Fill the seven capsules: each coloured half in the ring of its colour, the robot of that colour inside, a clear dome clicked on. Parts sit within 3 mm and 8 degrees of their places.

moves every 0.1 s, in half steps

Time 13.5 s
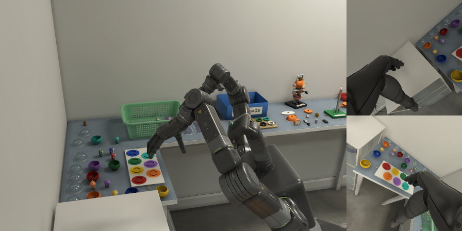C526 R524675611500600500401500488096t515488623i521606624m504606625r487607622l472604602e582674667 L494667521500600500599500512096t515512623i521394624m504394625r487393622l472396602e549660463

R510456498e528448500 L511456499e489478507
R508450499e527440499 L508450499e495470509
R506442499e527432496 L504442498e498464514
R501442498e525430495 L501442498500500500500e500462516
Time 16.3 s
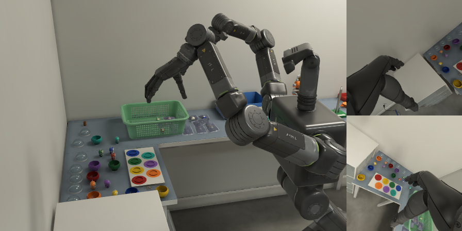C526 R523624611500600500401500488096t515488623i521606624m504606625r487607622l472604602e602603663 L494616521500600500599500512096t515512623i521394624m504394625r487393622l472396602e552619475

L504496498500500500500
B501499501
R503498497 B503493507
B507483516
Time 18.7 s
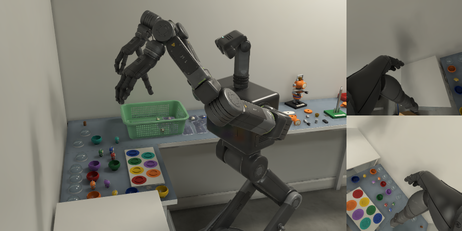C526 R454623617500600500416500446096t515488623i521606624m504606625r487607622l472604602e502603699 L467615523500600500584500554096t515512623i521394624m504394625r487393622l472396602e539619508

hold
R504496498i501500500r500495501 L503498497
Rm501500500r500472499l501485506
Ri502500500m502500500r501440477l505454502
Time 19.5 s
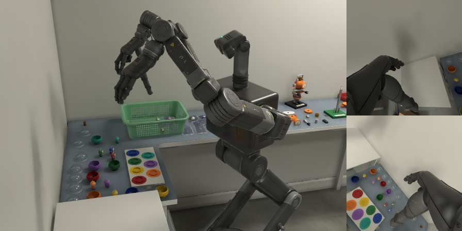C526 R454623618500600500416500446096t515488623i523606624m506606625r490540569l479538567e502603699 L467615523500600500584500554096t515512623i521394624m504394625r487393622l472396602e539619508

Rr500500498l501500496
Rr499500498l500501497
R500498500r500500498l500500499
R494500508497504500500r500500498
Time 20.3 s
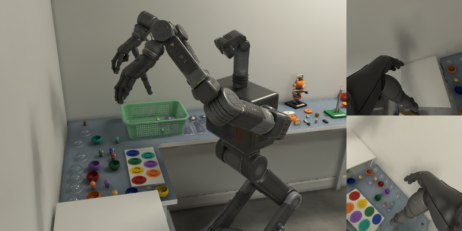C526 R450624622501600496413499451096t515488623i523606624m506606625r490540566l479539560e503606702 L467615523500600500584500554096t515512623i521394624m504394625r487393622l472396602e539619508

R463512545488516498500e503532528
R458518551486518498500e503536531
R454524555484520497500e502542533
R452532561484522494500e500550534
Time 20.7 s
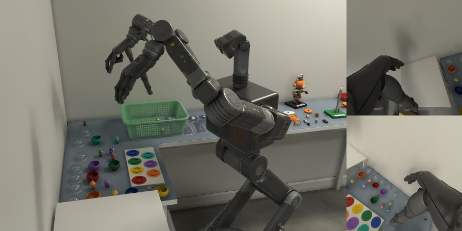C526 R442628632502599486408496462096t515488623i523606624m506606625r490540566l479539560e503613708 L467615523500600500584500554096t515512623i521394624m504394625r487393622l472396602e539619507

R449542562482522493500e497556532
R449552559482522493500e496560530
R447562555484522492500e491564529
R448570548482520490500e485568524
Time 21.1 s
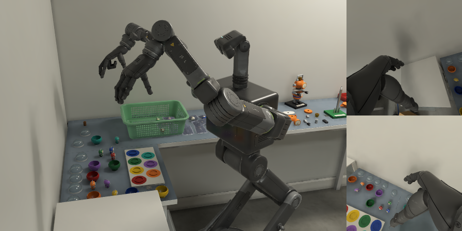C526 R429640645504596471402498479096t515488623i523606624m506606625r490540566l479539560e502625714 L467615523500600500584500554096t515512623i521394624m504394625r487393622l472396602e539619508

R448580538483518489500e482570519
R451592524485514487500e477574512
R453598510485512487500e472574505
R455604494487510487500e469572500
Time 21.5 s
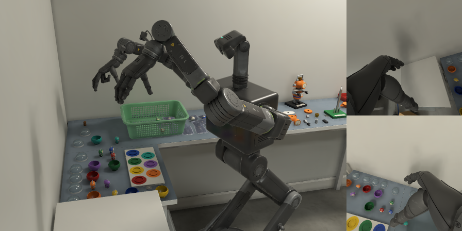C526 R419659649510591460401505488096t515488623i523606624m506606625r490540566l479539560e498640717 L467615523500600500584500554096t515512623i521394624m504394625r487393622l472396602e539619507

R459604477490508487500e461570491
R466604459492504488500e454566483
R469604443493500489500
R475600430498496490500e447558469
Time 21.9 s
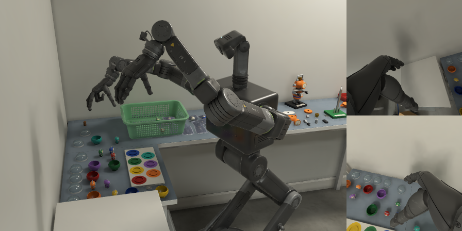C526 R412680640517588455401513489096t515488623i523606624m506606625r490540566l479539560e489653714 L467615523500600500584500554096t515512623i521394624m504394625r487393622l472396602e539619507

R481594419502494491500e447548461 Le497496503
R487586409504490495500e446536455
R494578404506488499500e446528450
R499572401508486499500e447520445
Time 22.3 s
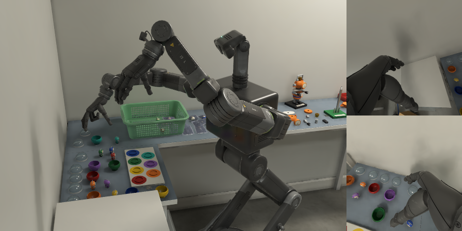C526 R410697622523588459403517483096t515488623i523606624m506606625r490540566l479539560e479661705 L467615523500600500584500554096t515512623i521394624m504394625r487393622l472396602e539619507

R504562402512486502500e446514440
R505552406513484506500e450502441
R507546410514484509500e456496443
R508536418514484511500e461488444
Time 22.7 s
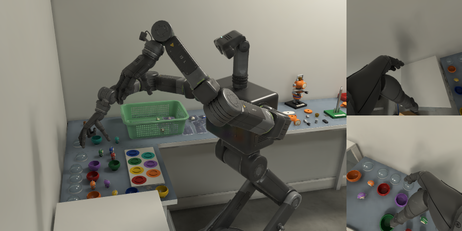C526 R411708604524592469405515473096t515488623i523606624m506606625r490540566l479539560e468662693 L467615523500600500584500554096t515512623i521394624m504394625r487393622l472396602e539619507

R507530425515484513500e464478444
R507524435517484514500e466476443
R505518444518486515500e472474449
R503514453517486517500e477472452
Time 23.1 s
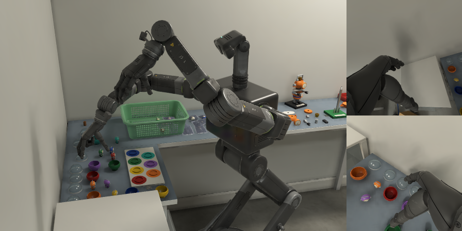C526 R411713593518596481407511466096t515488623i523606624m506606625r490540566l479539560e462658681 L467615523500600500584500554096t515512623i521394624m504394625r487393622l472396602e539619507

R500508459516488516500e480470455
R498504467514488514500e483470458
R497500472513490516500e488470464
R495498478513490516500e490472465
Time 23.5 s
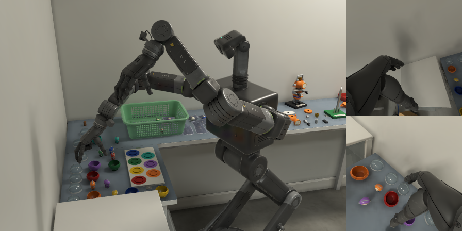C526 R410714586508599493409504458096t515488623i523606624m506606625r490540566l479539560e459652673 L467615523500600500584500554096t515512623i521394624m504394625r487393622l472396602e539619508

R497498485511492512500e493474474
R496498489510494510500e495482481
R496494492506496508500e497484485
R499496494505498507500e497490487
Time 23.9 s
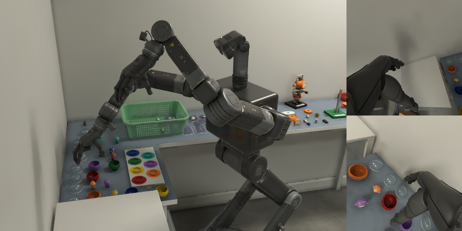C526 R408714584501600499411501455096t515488623i523606624m506606625r490540566l479539560e457648669 L467615523500600500584500554096t515512623i521394624m504394625r487393622l472396602e539619508

R500496497
hold
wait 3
R503496500
R506494499
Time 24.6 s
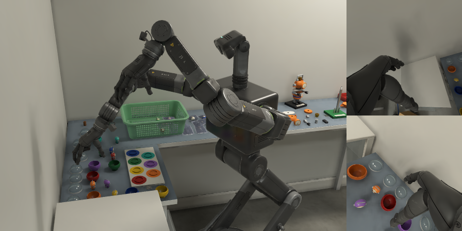C526 R408714584500600500411500455096t515488623i523606624m506606625r490540566l479539560e457647668 L467615523500600500584500554096t515512623i521394624m504394625r487393622l472396602e539619508

hold
hold
hold
R504510498t500504501i501493501m500496500 L516498487e514496486
R503526497502498501500t500510501i501487501m500490500 L532498474e531492469
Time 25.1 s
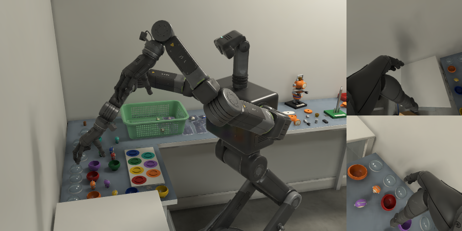C526 R408715584500600499411500455096t515489623i523604625m506606625r490540566l479539560e457647668 L467615523500600500584500554096t515512623i521394624m504394625r487393622l472396602e540619507

R504550498t500511501i500486501m500488500 L550498456e552490450
R504562498t500512500i500490500m500488500 L563498443e566488443
R504564498t500505500m500495500 L573498433e582486438
R503552500t500506500m500495500 L580496429e595482441
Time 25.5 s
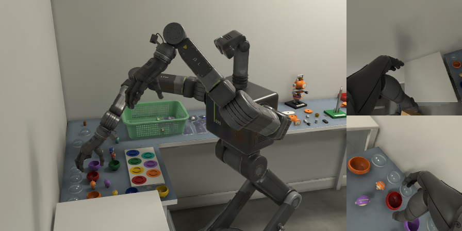C526 R409726584500600500411500454073t515502624i524589625m506592625r490540566l479539560e456652666 L478616513500600500584500554096t515512623i521394624m504394625r487393622l472396602e552617496

R503528500t500505500i500498500m500498500 L583496426e604482446
R502510501t500512500i500495500m500495500r500501498l500500498 L580498429e598490454
Rt500502500i500499500m501499500r500501500l501500500 L571498439e576502464
Rt500498500i500502500m501499500r500500501 L554498454
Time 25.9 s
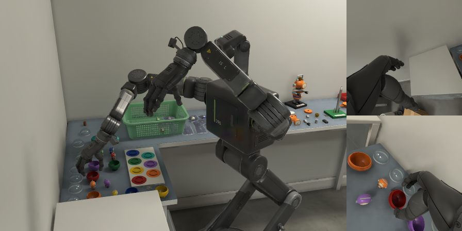C526 R409730584500600500411500454061t515510624i524585625m506588625r490541565l479539559e456654665 L493615499500600500584500554096t515512623i521394624m504394625r487393622l472396602e571615487

Ri500503500l500500501 L529498475
hold
L502498501
hold
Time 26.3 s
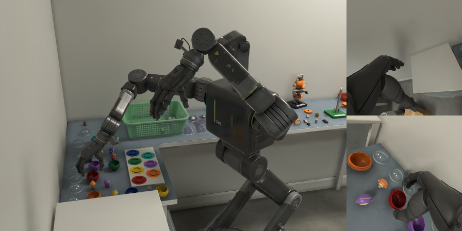C526 R408730584500600500411500454067t515506624i524588625m507588625r490540566l478539560e456654665 L497615496500600500584500554096t515512623i521394624m504394625r487393622l472396602e574616485

hold
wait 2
L504496501
L506496499
hold
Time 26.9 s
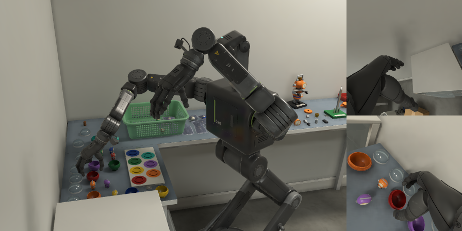C526 R408730584500600500411500454067t515506624i524588625m507588625r490540566l478539560e456654665 L497615496500600500584500554096t515512623i521394624m504394625r487393622l472396602e574616485

hold
hold
R503514500t500506500i500495500m500495500
R503528500500502500500
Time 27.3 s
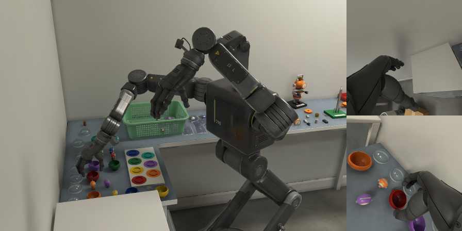C526 R409732584500600500411500454063t515508624i524586625m507586625r490540566l478539560e456654665 L497615496500600500584500554096t515512623i521394624m504394625r487393622l472396602e575616485

R504532501m500495500
R503522500t500505500i500495500m500495500
R502510501i500495500m500495500
Rt500504500i500495500m500495500
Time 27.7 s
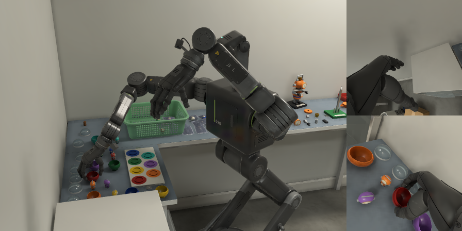C526 R409736584500600500411500455053t515513624i524580626m507581625r490540566l478539560e456657664 L497615495500600500584500554096t515512623i521394624m504394625r487393622l472396602e575616485

Rt500499500i500499500m499500500
Rt500507499i500497499m500497499r500500499
Rt501515498i499494499m500494498r500500497l501500497
Rt501522497i499491499m500490498
R503496500t501520497r500500497
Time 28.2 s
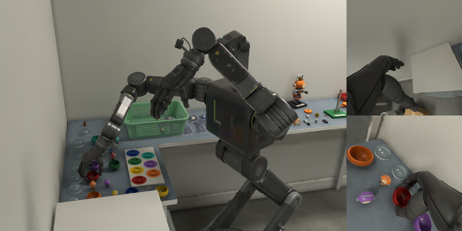C526 R409736584500600500411500455049t515515624i524579625m506580625r490540564l479539557e456657664 L497615495500600500584500554096t515512623i521394624m504394625r487393622l472396602e575616485

R506482499t501521497i499489499m500489498r500500497l501500497
R511468499r500500497
R533452498499506502500r500500497
R557450498500514500500r500500497l500500498
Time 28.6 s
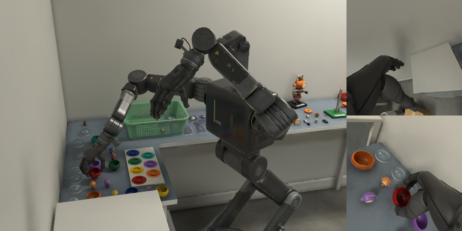C526 R413730584500600500410500457049t515515624i524579625m507580625r491540560l479539554e456655665 L497615495500600500584500554096t515512623i521394624m504394625r487393622l472396602e575616485

R579458498500522500500
R593472497500526500500e499484492
R602486496500528500500r499501498l500501498
R603494495501530498500
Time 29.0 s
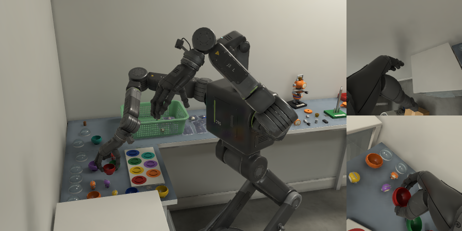C526 R431725583499600500404499474049t515515624i524579625m507579625r490540558l479540552e456651666 L497615495500600500584500554096t515512623i521394624m504394625r487393622l472396602e574616485

R603498495501530498500
R603500495501530498500r500501499l500501499
R602502496500530500500
R599506496501528498500 L503498503
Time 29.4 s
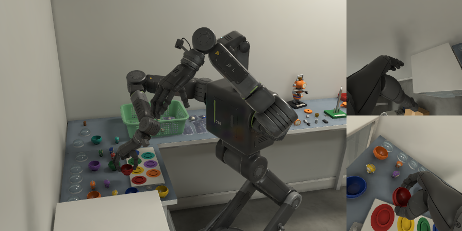C526 R450726582499600499400499494049t515515624i524579625m507579625r490541557l478541551e455653658 L497615495500600500584500554096t515512623i521394624m504394625r487393622l472396602e574616485

R585512498501524498500r500502499l500501500
R562516497503518500500
R534512500
R513504500500504500500
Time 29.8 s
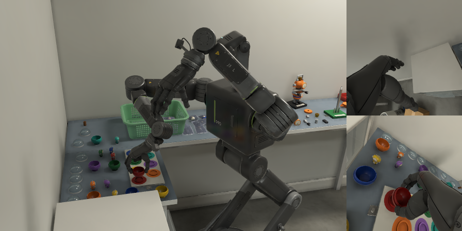C526 R461728582499600501400499504049t515515624i524579625m507579625r490543556l478542551e454656648 L497615495500600500584500554096t515512623i521394624m504394625r487393622l472396602e574616485

hold
hold
hold
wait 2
R499500502
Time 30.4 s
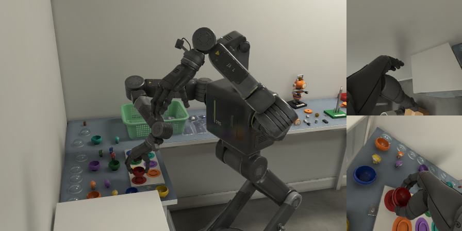C526 R461728582500600500400500505049t515515624i524579625m507579625r490543556l478542551e454656648 L497615496500600500584500554096t515512623i521394624m504394625r487393622l472396602e574616485

hold
hold
hold
R503512500
R503524500
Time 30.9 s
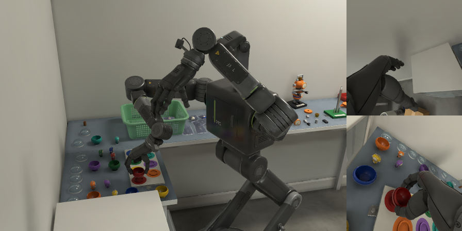C526 R461730582500600500400500505049t515515624i524579625m507579625r490543556l478542551e454657648 L497615496500600500584500554096t515512623i521394624m504394625r487393622l472396602e574616485

R503526500
R500516500
R500508500
R502502501
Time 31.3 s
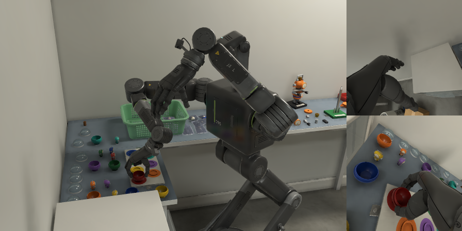C526 R461734582500600500400500505049t515515624i524578625m507579625r490543556l478542551e454659647 L497615495500600500584500554096t515512623i521394624m504394625r487393622l472396602e574616485

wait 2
Rt500511499i499495500m500495499
R502500501t500501500i500499500m500499500
Rt500499500i500501500m500501500
R502502501t500499500i500502500m500502500
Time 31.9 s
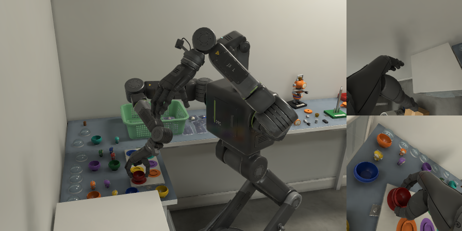C526 R461734582500600500400500505052t515513625i524580625m507581625r490543556l478542551e454659647 L497615496500600500584500554096t515512623i521394624m504394625r487393622l472396602e574616485

R502502501t500498500i500502500m500502500
Rt500498500i500503500m500503500
R501484496t500492500i500508500m500508500r500500503l501498502
R499468486500504500500t500493500i500507500m500506500r500499504l500499503
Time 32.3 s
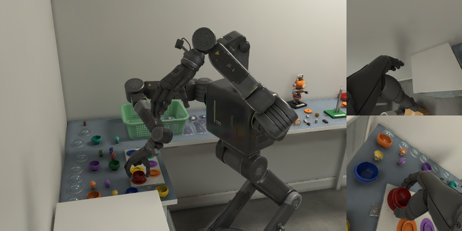C526 R461734582500600500400500505059t515510625i524584626m507585625r490543556l478542551e454659647 L497615496500600500584500554096t515512623i521394624m504394625r487393622l472396602e574616485

R493460455500514500500t500495500r500498507l501498506
R487468424500526500500
R483482398500536500500r500501503l500500503
R483494392500540500500r500500502l500500502
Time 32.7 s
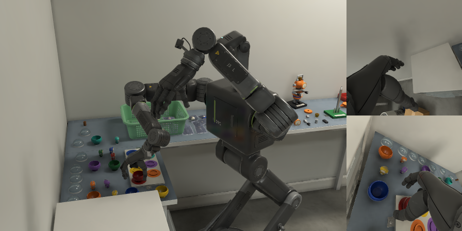C526 R458728569500600500402500520068t515505625i524588626m507588625r490541563l479540557e455658633 L497615496500600500584500554096t515512623i521394624m504394625r487393622l472396602e574616485

R489508407500534500500r500500502l500500502
R492514434499526502500r500498503
R496510468499514502500r500499501
R498502490r500499501
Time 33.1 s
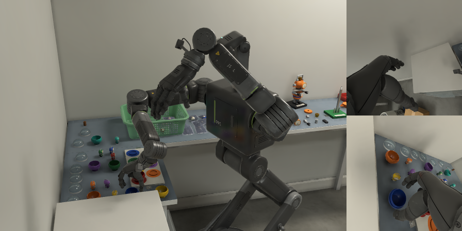C526 R457730554500600501408500539068t515505625i524588626m507588625r490540566l479540559e459661617 L497615495500600500584500554096t515512623i521394624m504394625r487393622l472396602e574616485

hold
hold
hold
hold
hold
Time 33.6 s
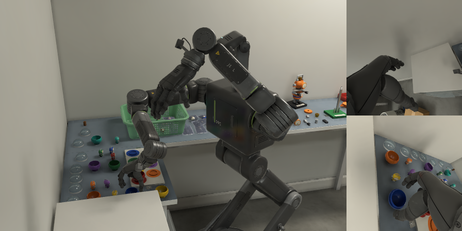C526 R456730554500600500408500539068t515505625i524588626m507588625r490540566l479540559e459661617 L497615495500600500584500554096t515512623i521394624m504394625r487393622l472396602e574616485

R497498503
hold
hold
hold
R502516501t500502500i500498500m500497500
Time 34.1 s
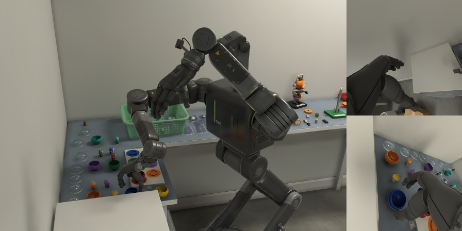C526 R456730554500600500408500538068t515505625i524588626m507588625r490540566l479540559e459661617 L497615495500600500584500554096t515512623i521394624m504394625r487393622l472396602e574616485

R500530503498502499500t500504500i500496500m500495500
R500534503t500504500i500495500
R500522503t500504500i500495500m500495500
R502510501t500504500i500495500m500495500
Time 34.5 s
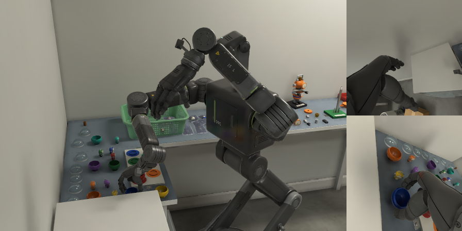C526 R456736554501600500408501539059t515509625i524583626m507583625r490540566l479540559e459665617 L497615495500600500584500554096t515512623i521394624m504394625r487393622l472396602e574616485

Rt500504500i500495500m500495500
Rt500504500i500495500m500495500
Rt500504500i500495500m500495500
Rt500499500i500495500m499500500
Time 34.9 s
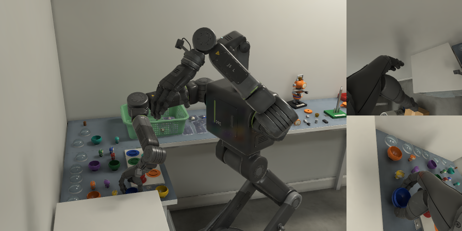C526 R456736554500600500408501539052t515511625i524578626m507578626r490540566l479540559e460665617 L497615495500600500584500554096t515512623i521394624m504394625r487393622l472396602e574616485

R502490504t500503500i500498500m500498500
R501472506t500512499i499496499m500495499r500501498l500500499
R497452519500502500500t501521498i499493499m500491498r500500497l500500497
R497436539500504500500t501522496i499491498m500490497l501500497e489442529
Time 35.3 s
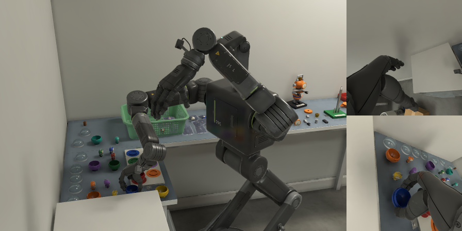C526 R456732555500600500408501540050t515512625i524577625m506578626r490540564l478540558e459662618 L497615495500600500584500554096t515512623i521394624m504394625r487393622l472396602e574616485

R496438564500510500500t502522496i499489498m500488497r500500497e486422545
R493448587500514500500r500500497l501501498e486422561
R493468606500518500500l500500498e486450577
R491482614500520500500m499488497r500500497l500500498e486478592
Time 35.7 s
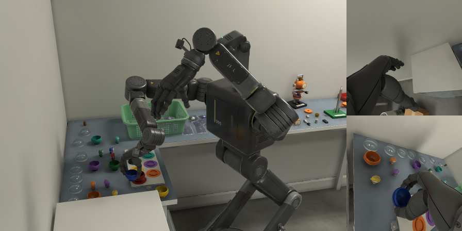C526 R455722567500600499411500546049t515513624i524576625m507577625r491540561l479540555e456649630 L497615495500600500584500554096t515512623i521394624m504394625r487393622l472396602e575616485

R490494616501520498500l500500498
R490500616501520498500r500500497l500501498
R491498614503518500500
R492498613502518501500
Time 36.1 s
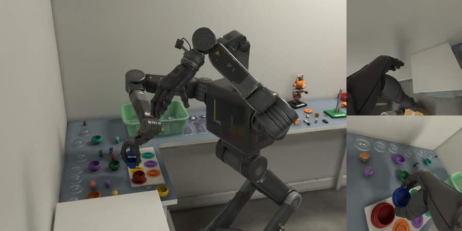C526 R452721593500600499419501559049t516513624i524576625m506577625r491540558l479541553e454648650 L497615496500600500584500554096t515512623i521394624m504394625r487393622l472396602e575616485

R493498611500518500500r499501499l500501498
R492498613500520500500
R492498613501520498500
R491500612503520500500r500502499
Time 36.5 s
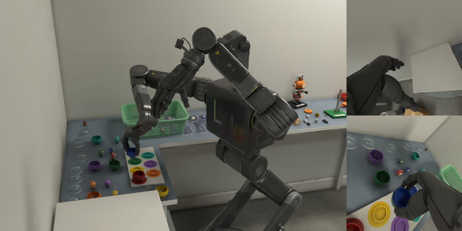C526 R450721615500600499427501569049t516513624i524576625m506577625r490541557l478542551e458649671 L497615496500600500584500554096t515512623i521394624m504394625r487393622l472396602e575616485

R491506612502520501500
R492512610502518501500
R495522594500516500500 L503498500
R498534568500514500500
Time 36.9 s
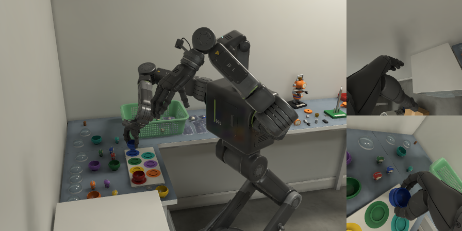C526 R448724636500600500436501577049t516513624i524576625m506577625r490542556l478542551e467653691 L497615496500600500584500554096t515512623i521394624m504394625r487393622l472396602e575616485

R499532538500510500500
hold
R500502500
R501498498502500501500t500521496r500501499
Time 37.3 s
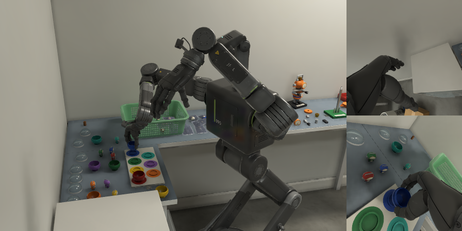C526 R448728641500600499440501580049t516513624i524576625m506577625r490542556l478542551e470654695 L497615496500600500584500554096t515512623i521394624m504394625r487393622l472396602e575616485

R501498498
hold
R498504496
R495512496
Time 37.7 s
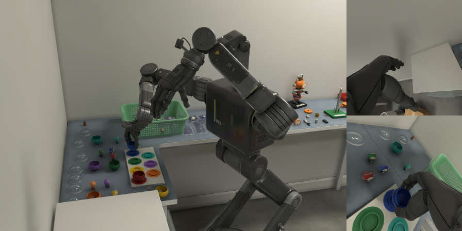C526 R448729641500600500440500580049t515513624i524576625m506577625r490543556l478542551e469654694 L497615496500600500584500554096t515512623i521394624m504394625r487393622l472396602e575616485

R495518496
R500518497
R501516498
R503510500
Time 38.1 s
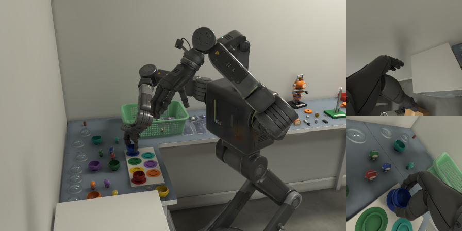C526 R447733641500600500440500580049t515513624i524576625m506577625r490543556l478542551e468656692 L497615496500600500584500554096t515512623i521394624m504394625r487393622l472396602e575616485

hold
R503500500
hold
hold
hold
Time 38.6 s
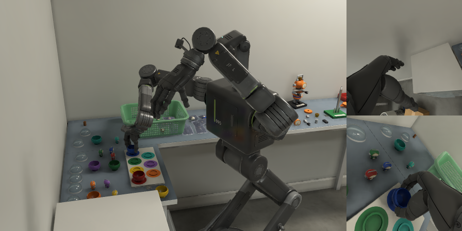C526 R447733641500600500440500580049t514513624i524576625m506577625r490543556l478542551e468656692 L497615496500600500584500554096t515512623i521394624m504394625r487393622l472396602e575616485

hold
Rt502522497
R503498497
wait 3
Rt501511499i499495500m500494499
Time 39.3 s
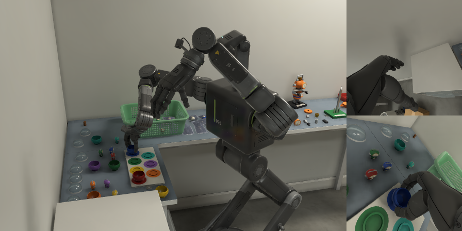C526 R447734641500600500440500580048t515513624i524576625m506577625r490543556l478542551e468656692 L497615496500600500584500554096t515512623i521394624m504394625r487393622l472396602e574616485

Rt500501500i500500501m500499500
R501500498t500499500i500501500m500501500
R503502500t500498500i500501500m500501500
Rt500498500i500502499m500502500
